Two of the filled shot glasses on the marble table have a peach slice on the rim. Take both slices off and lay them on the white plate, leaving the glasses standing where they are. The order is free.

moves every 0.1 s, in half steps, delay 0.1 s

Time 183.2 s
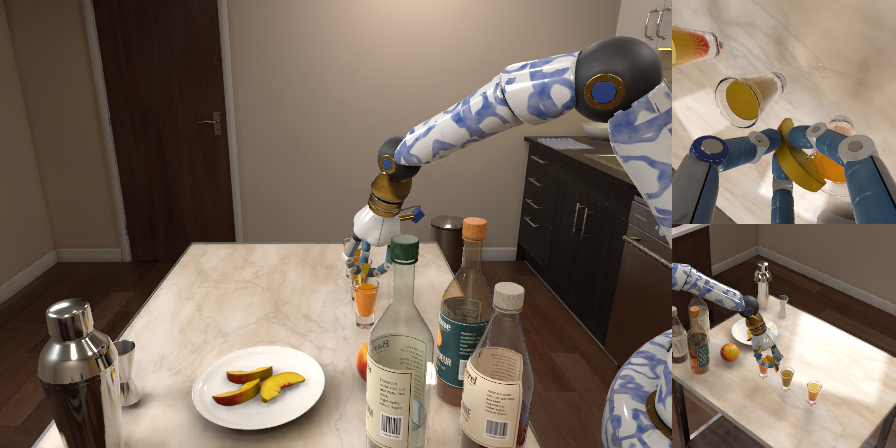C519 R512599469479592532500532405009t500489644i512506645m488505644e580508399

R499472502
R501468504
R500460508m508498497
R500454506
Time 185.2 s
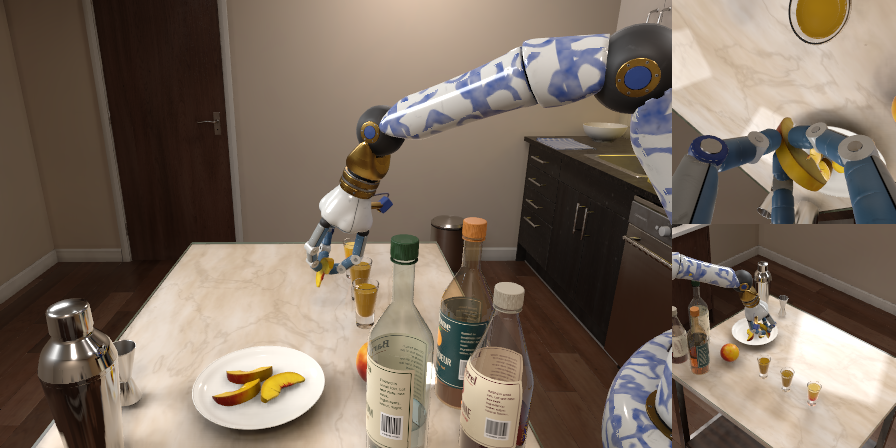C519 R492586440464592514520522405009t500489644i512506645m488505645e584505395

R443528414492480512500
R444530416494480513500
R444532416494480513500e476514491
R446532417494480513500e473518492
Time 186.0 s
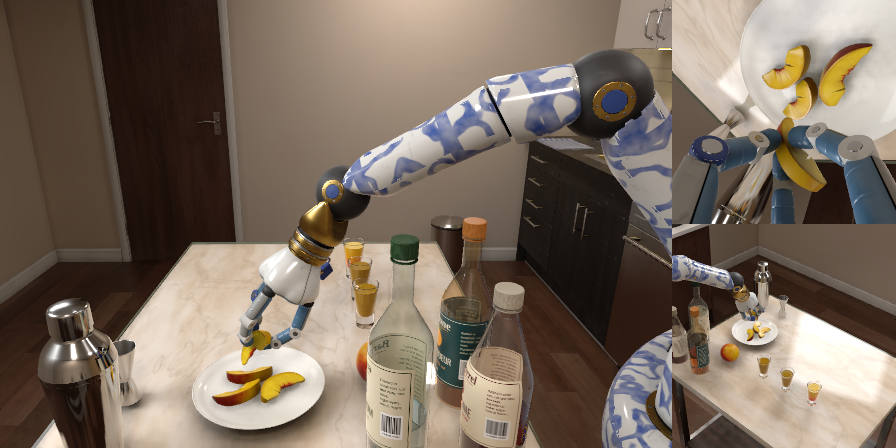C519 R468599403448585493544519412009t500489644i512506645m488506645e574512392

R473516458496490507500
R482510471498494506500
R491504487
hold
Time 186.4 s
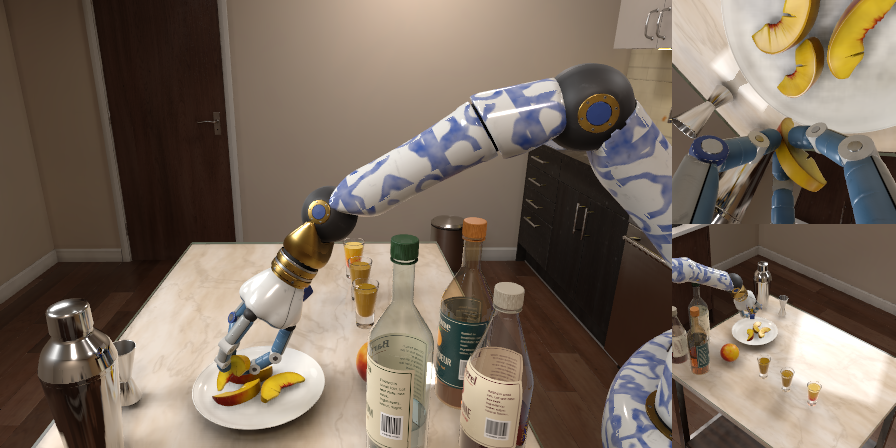C519 R463602395446583488549520415009t500489644i512506645m488505645e570515392

hold
hold
R499510502
R499520502498498499500
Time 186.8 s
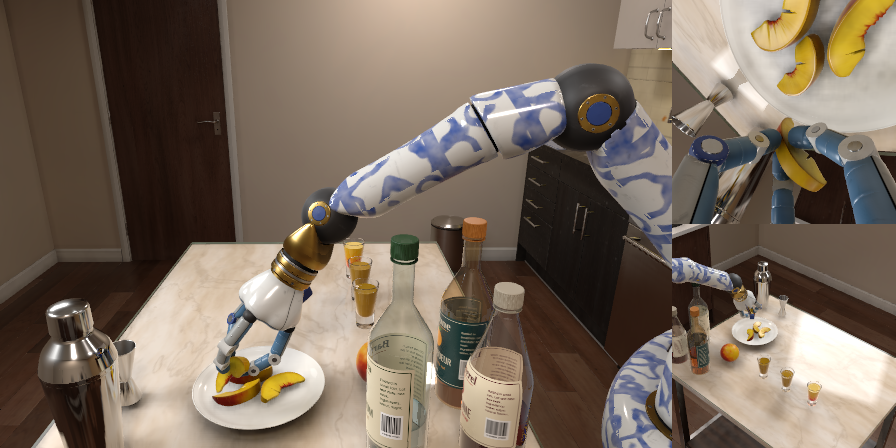C519 R463603394445583488548520415009t500489644i512506645m488505645e570515392

R500528500
R500532500
R501528498
R502522501i494498498m506498498
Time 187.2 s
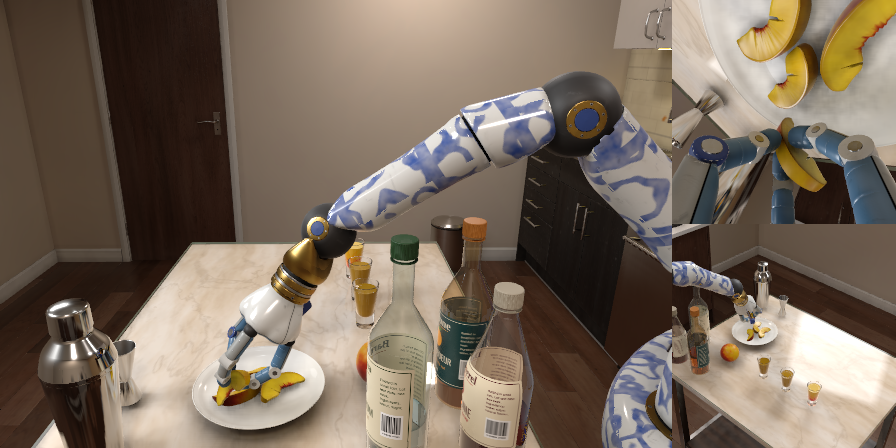C519 R463609394446583487549519415009t500489644i512506645m488505645e568517394

R502512501t500501499i498499499m502499499
Rt500499500i501500500m499500500
Rt500498500i501501500m499501500
Rt500498500i501501500m498501500
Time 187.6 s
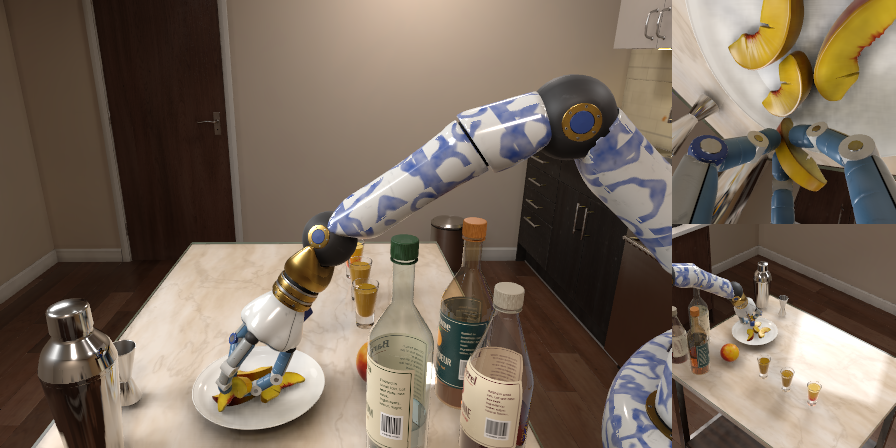C519 R463611395446583487549519415011t500488644i514506645m487506645e567518395

Rt500497500i502501500m498502500
Rt500494501i504503500m496503500
R500500500t500493502i505504501m496504501
Rt500494502i504504501m496503501
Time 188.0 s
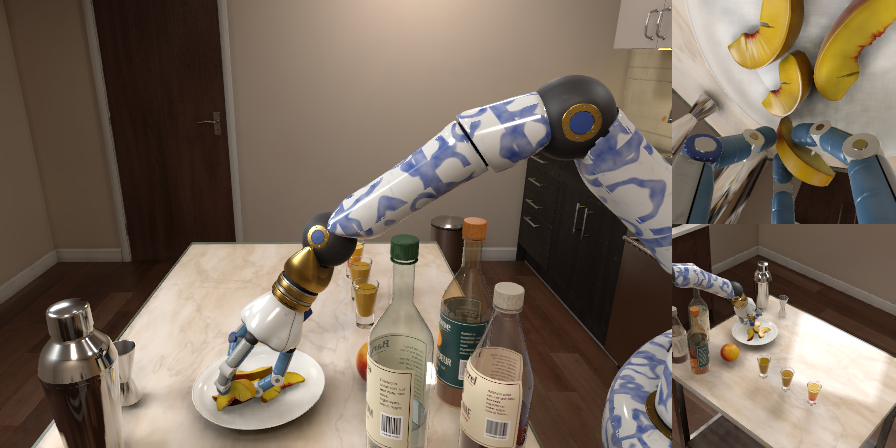C519 R463611394446583487549519415019t500483645i517508645m484508645e567518395

Rt500496501m497502501
hold
hold
Rt500499500
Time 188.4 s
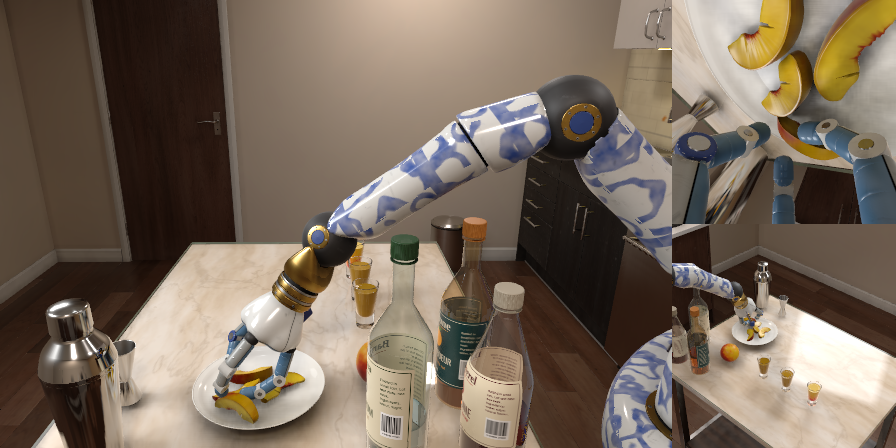C519 R463611395446583487549519415028t500478646i519511646m481511646e567518395

Rm499501500
hold
R502498501t500496500i503502500m497502500
R508496507t500495500i504503500m496502500
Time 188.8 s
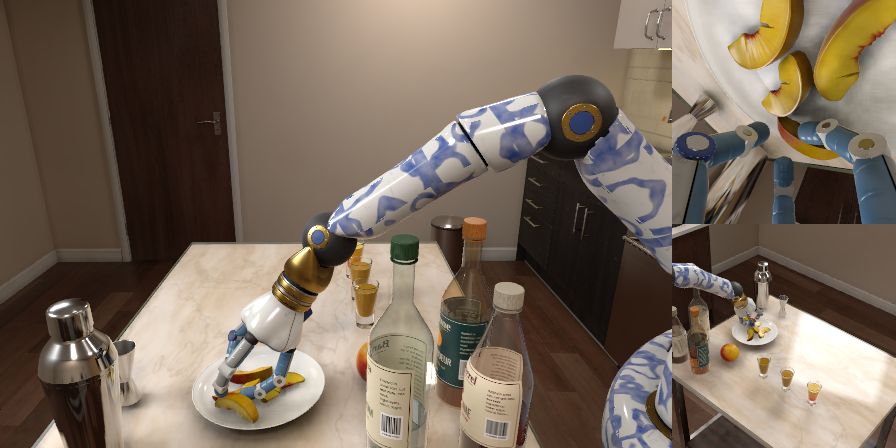C519 R463611395446583487549519415029t500477646i520511646m480511646e567518395

R517492512
R523488515
R526486518
R524482516
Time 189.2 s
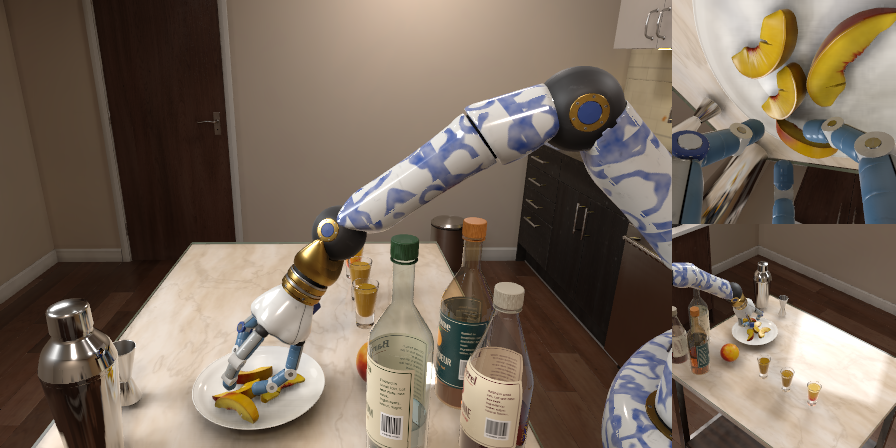C519 R467609397445583487549519415038t500473646i523514646m477513646e570516396

R523478515
R519464512501500498500
R514444510504502495500t500496500i504502500m497502500
R507428504506502487500t500491500i508504500m492505500
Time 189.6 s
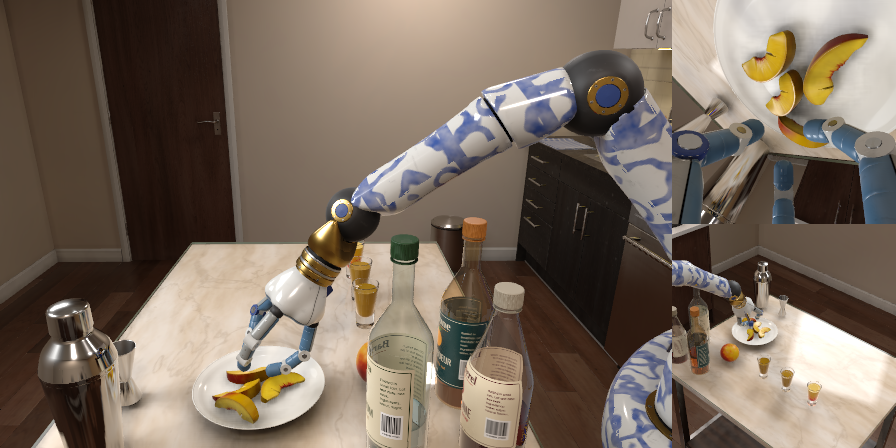C519 R471603400446583487549519415039t500472646i523514646m476513646e575512397

R502420501508502481500t500486500i513507500m487508500
R500426500510504480500t500483500i515508500m485509500
R498436499510504480500t500482500i516509500m484509500
R498452499507502483500t500482500i516509500m484509500
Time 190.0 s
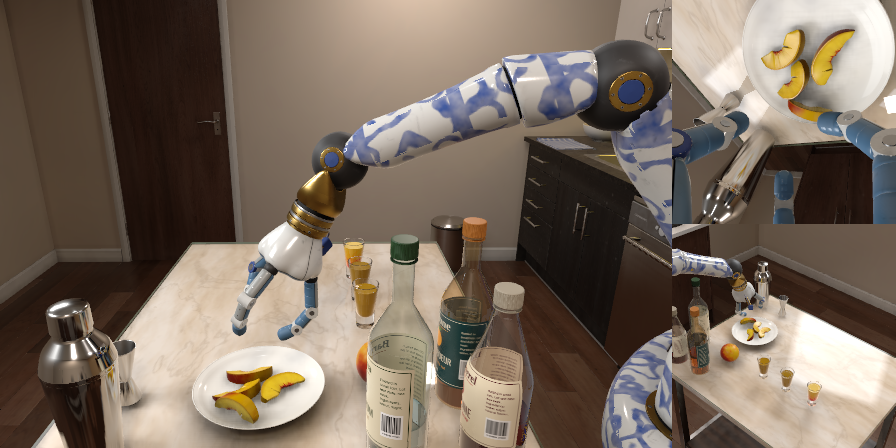C519 R472587401456590494549518415070t500456646i537521646m463521646e577509391

R498470499505502489500t500487500i512507500m488507500
R498484499
hold
hold
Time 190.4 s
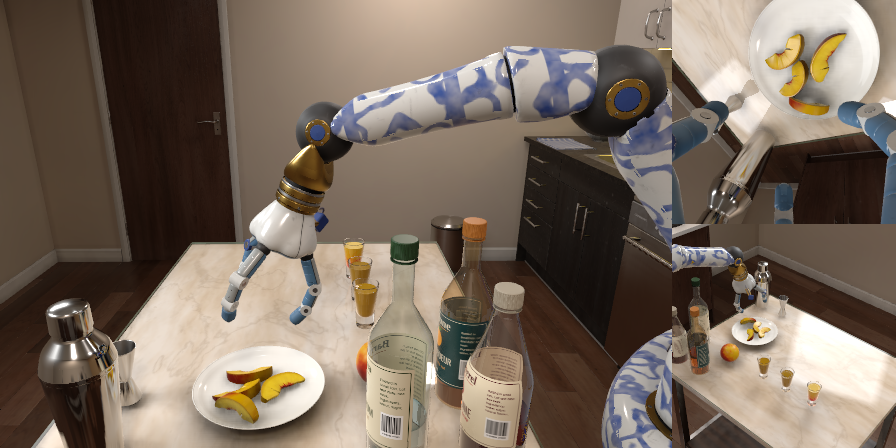C519 R472581401462592498549518415102t500440646i551529646m449529647e575511389

hold
hold
hold
hold
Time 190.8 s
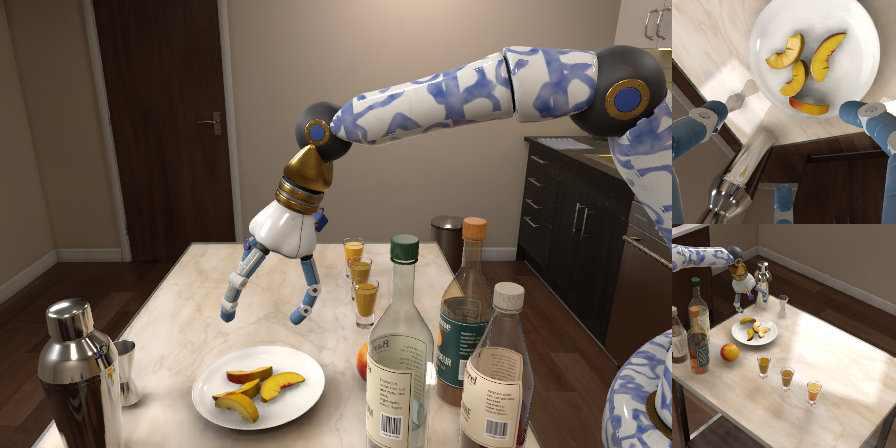C519 R472581401462592498549518415103t500440646i551529646m449529647e575511389

hold
hold
hold
hold
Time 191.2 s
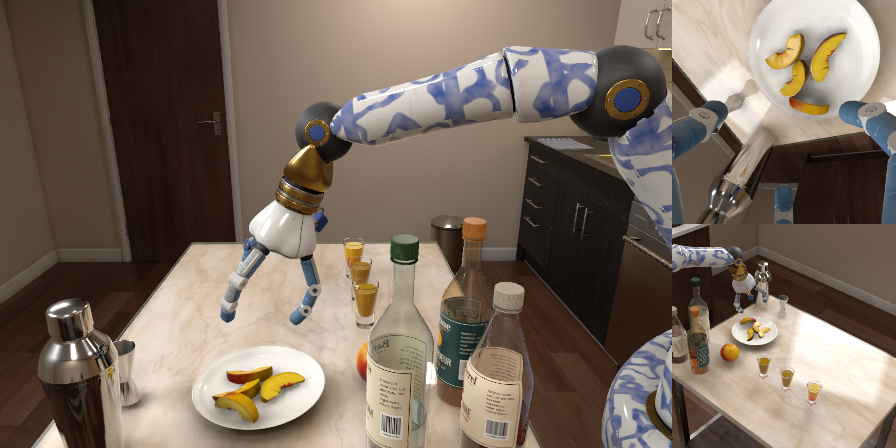C519 R472582401462592498549518415103t500440646i551529646m449529647e575511389

hold
hold
hold
hold
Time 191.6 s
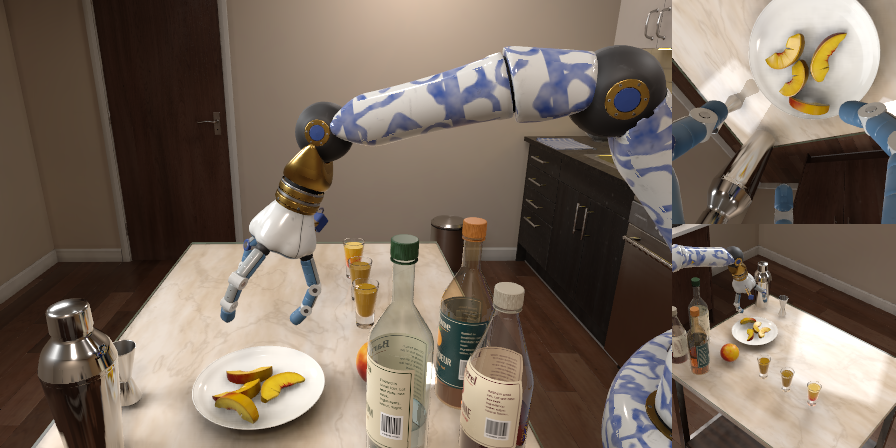C519 R472582401462592498549518415103t500440646i551529646m449529647e575511389

hold
hold
hold
hold
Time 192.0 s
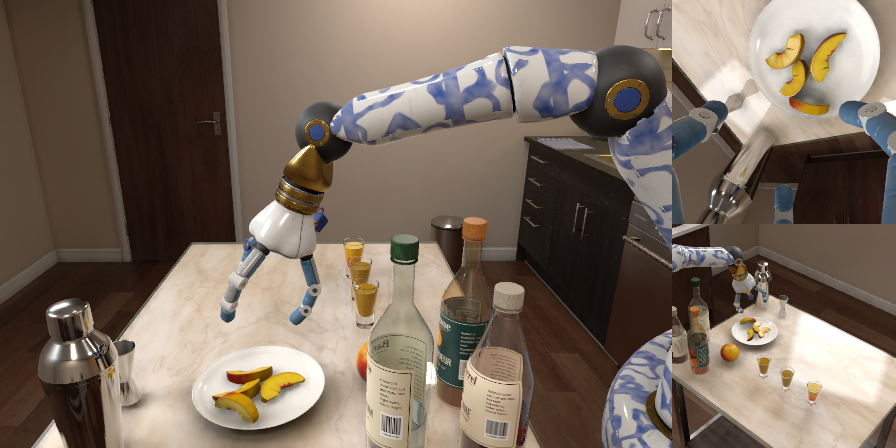C519 R472582401462592498549518415103t500440646i551529646m449529647e575511389

done
